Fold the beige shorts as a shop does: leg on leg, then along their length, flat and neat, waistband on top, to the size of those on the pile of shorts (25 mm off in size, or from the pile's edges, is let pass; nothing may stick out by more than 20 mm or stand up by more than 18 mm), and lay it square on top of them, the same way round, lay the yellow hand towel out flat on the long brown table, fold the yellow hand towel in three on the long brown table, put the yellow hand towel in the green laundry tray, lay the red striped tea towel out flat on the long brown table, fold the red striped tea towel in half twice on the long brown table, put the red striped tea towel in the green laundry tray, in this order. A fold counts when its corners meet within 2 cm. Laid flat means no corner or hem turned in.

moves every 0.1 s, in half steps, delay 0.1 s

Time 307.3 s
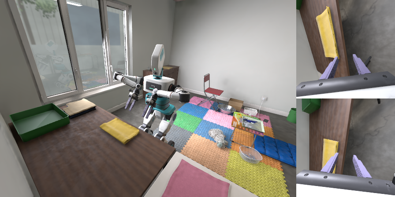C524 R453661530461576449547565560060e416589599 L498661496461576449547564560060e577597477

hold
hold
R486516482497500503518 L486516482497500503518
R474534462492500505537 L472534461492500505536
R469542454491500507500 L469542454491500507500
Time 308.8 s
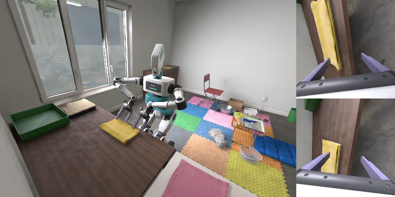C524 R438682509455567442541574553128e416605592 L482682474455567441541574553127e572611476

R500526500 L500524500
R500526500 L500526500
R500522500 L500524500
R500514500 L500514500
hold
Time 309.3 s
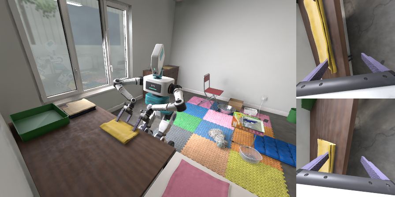C524 R438688508454567441541574553128e417609590 L482688474455567441541574553127e571615476

hold
hold
R506502507501500498488 L504500506503500499488
R510496513500500500476 L508496512500500500476
R509494514 L511494515
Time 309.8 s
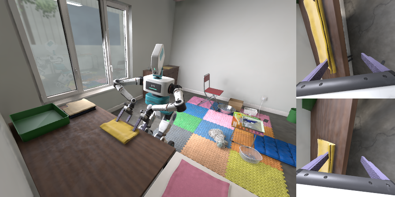C524 R438689509454566440540575552128e417610590 L482689475454566441540575553128e571616476

R509492514500500500464 L511492515500500500464
R509490514 L510488513
R511492515500500500470 L510490513500500500468
R512498518 L514498514
R512502518503500499487 L513502516501500498487
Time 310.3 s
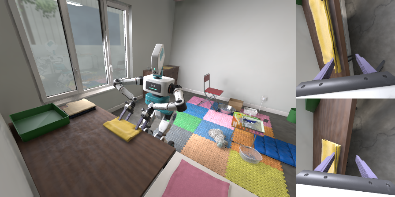C524 R441685512453564439539577550080e416609591 L485685478453564439539577551080e572615476

R511498515 L514498514
R512502518503500497487 L515502517503500497488e497496501
R511498515503500499500e501492498 L512498513e498492499
R511502517 L511502515503500497500e497498501
R508504512 L509502510501500498500e501496498
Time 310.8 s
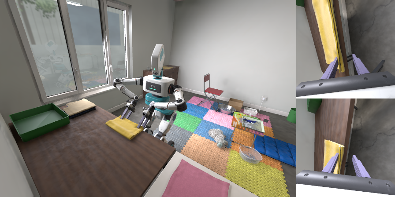C524 R443682515453563438539578550056e416608591 L488682482453564439539577550056e572614476

R504504506
hold
hold
R498500499500500500491 L501500498503500499491
R498496499500500500483 L499496497500500500483
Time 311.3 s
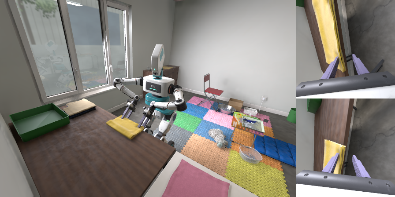C524 R444682517453564439539577550055e416607591 L489682483453563439539577550056e572614476

R497494497500500500500 L497492497
R497492497500500500483 L498492495499500502475
R497494497500500500500 L498492495
R497496497500500500491 L499496497500500500491
R497494497499500502500 L498492495
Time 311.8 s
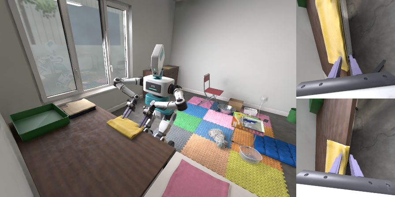C524 R444680516453562438538578549030e416606591 L488680482452562438538578550031e573613476

R498494499499500502490 L497494497498500499490
R498492499 L499492497
R500494500 L502494501
hold
L500500500500500500496
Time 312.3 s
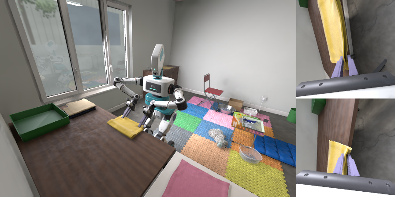C524 R443677515452561437537579548015e416605592 L488677481452561437538579548016e573612476

hold
hold
hold
R500500500500500500506
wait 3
R501500503501500498506 L502500501
hold
R500500500 L500500500
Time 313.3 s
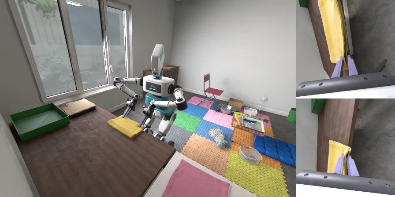C524 R443677516452561437538579548014e416605592 L488677481452561437538579548016e573612476

hold
L500500500
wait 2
R494482493504500500500 L496480494503500497500
R490460487508500497500 L491460486507500494500
R489452485507500494500 L487452484508498495500
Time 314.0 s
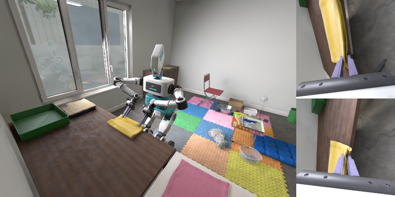C524 R443674515452563439538578550014e416604592 L487674480453563438539578550016e573610476

R487452484507500494500 L487452484508498497500
R486456482507500494500 L486456482506500496500
R485460479506500496500e503468510 L485460479506500496500
R483464478506500496500e503470508 L485464479506500496500
R483464478506500496500 L485464479506500496506
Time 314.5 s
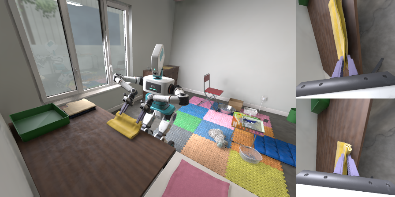C524 R439662510456569443542572555014e416594597 L483662475456569443542572555015e576602476

R483464478506500496500 L483464478506500496500
R483464478504500495500 L483464476504500495500
R482464480504500495500 L485462479504500495500
R485464479506500496500 L485464479506500496500e498472506
R485464479506500496500 L483464478506500496500e493476506
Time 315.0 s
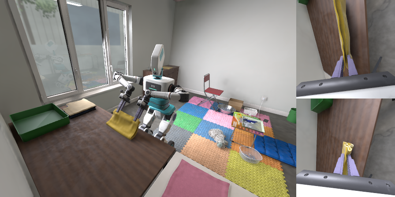C524 R434652504459574446545567559014e416589598 L479652470459574447545567559015e575596477

R485464479506500496500 L485464479506500496500e492482505
R486462482505500498500 L488462482506500496500
R489460485505500498500 L489460485503500497500
R490460487504500495500 L491460486503500497500
R488460487504502495500 L491462486504500495500
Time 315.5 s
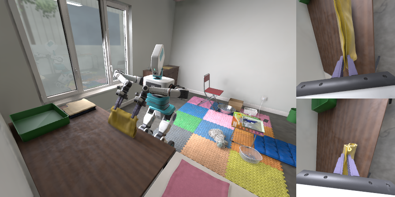C524 R430642499462578451547562562014e418585597 L475642465462578451548562562015e573590479

R488460487505502498500 L488460487506500496500
R490462487505500498500 L491460486506500496500
R491460486506500496500 L491460486504500495500
R490460487506500496500 L492460488503500497500
R494458493e512478496 L496460494
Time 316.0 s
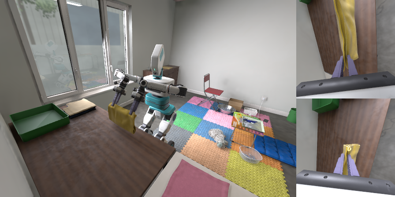C524 R428631495465583455550556565014e421581595 L472631461465582455550557565015e569586480

R499456502 L500456500
R502454505 L503454503
R503456503 L503454503501498498500
R503454503 L503456503
R502454505 L503454503
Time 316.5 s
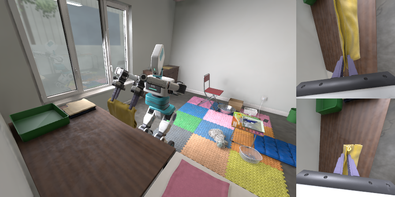C524 R428619495466583456551556566014e424576594 L472619461466583456550556566015e568581483

R503454503 L505456504
R501456503 L503454503
R503456503 L503456503
R502458505 L503458503
R501474503 L502474501
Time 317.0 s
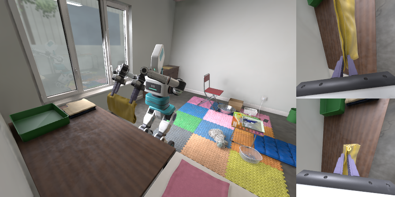C524 R429606496466583456551556566014e427571594 L473606462466583456550556566015e566576485

hold
hold
L500500500
hold
hold
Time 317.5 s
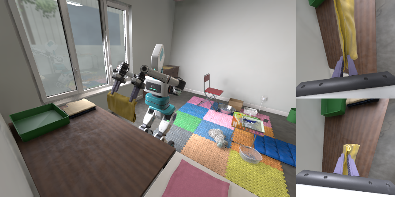C524 R429604496466583456550556566014e428570594 L473604462466583456550556566015e566574486

hold
hold
hold
hold
hold
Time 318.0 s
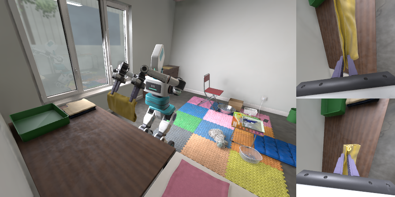C524 R429604496466583456550556566014e428570594 L473604462466583456550556566015e566574486

hold
hold
hold
hold
hold
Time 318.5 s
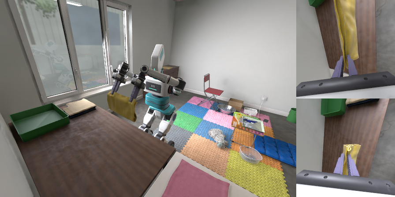C524 R429604496466583456550556566014e428570594 L473604462466583456550556566015e566574486

hold
hold
hold
hold
hold
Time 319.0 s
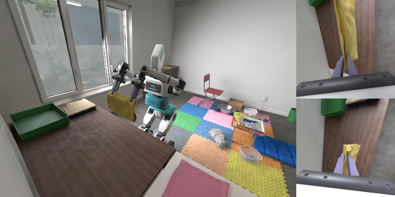C524 R429604496466583456550556566014e428570594 L473604462466583456550556566015e566574486

B501500499
B502500494
B502500486
B503500478
L499500502 B505500470
R497500501 B506500463
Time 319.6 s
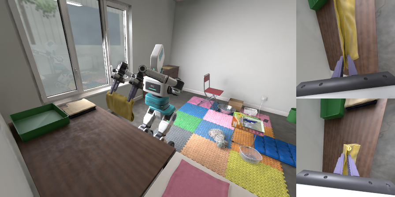C524 R424604500464583457553556564014e427570598 L467604464465583457553556564015e561574484

L497500501 B507500456
L499498502500502500500 B508499450
R499500502 B508499444
R499500502 B509499438
L499500502 B510500433
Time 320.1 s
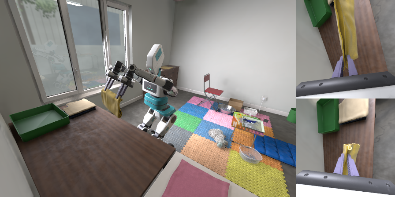C524 R405604519457583464563556553014e426570615 L441604477457583464564556553015e537574480

B511500429
R499500502 L500500500500500500506 B512499426
R499500502500502500506 B512499423
R499500502 B512499420
B512499419
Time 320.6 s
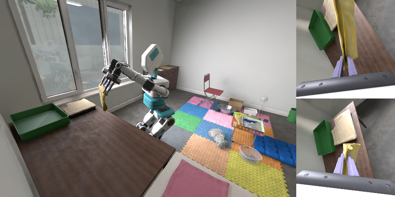C524 R384604556449583477576556533014e430570642 L407604504449583478576555533014e500574481

L500500500499500502506 B513499419
B513499418
L500500500500500500506 B512499419
R500498500500500500506 B512499421
R502498501 L502498501500500500506 B512499423
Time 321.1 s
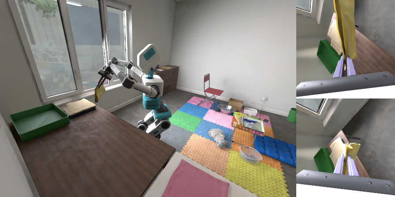C524 R373604606444583496583556505012e447570674 L377604550445583496583555506009e453574499

R500500500503500499506 B512499426
B511500430
R500500500500500500506 B510500434
B509499439
B508499445
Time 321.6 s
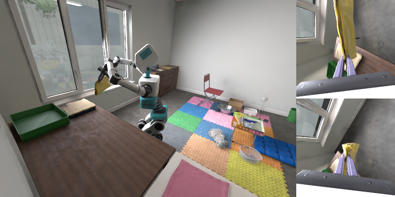C524 R375604643445583510582556485009e462570689 L366604588446583510582555485009e430574517

B508500451
R501498498 L500500496 B507500457
B505500464
B504500471
R501498498 L501498498 B503500479
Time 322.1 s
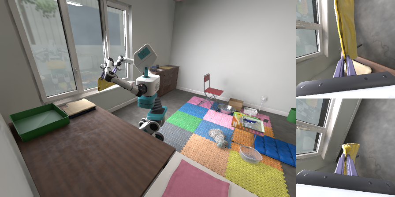C524 R383604669448583519578556471009e477570699 L364604617448583520578555471009e414574535

B502500487
R499500497 L499498497 B501500495
B505500499
L499500497 B512500500
B522500500
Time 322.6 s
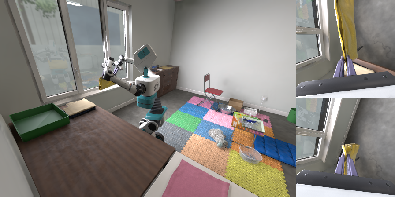C524 R386604675449583522576556467009e480570701 L364604624449583522576556468009e410574540

B531500500
B539500500
B546500500
B553500501
B559500501
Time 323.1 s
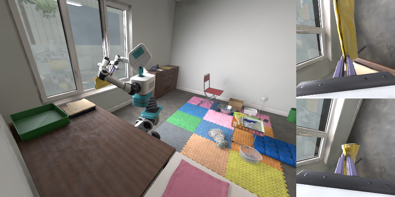C524 R369604682449583522576556468009e463570708 L347604631449583522576556468009e393574547

B563500500
B565500500
B567500500
B568500501
L500500500 B567500501
